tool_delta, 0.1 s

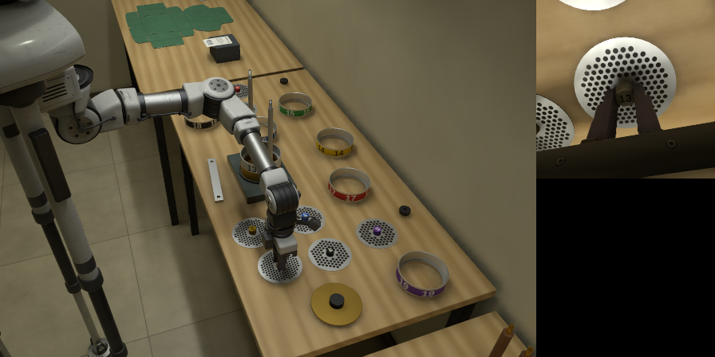R 32 1013 858, -1 100 -1, 33 0 -94, 20. Base. Camera 1034, 0 65 76, 100 0 0

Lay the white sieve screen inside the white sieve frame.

R495484477500500500480
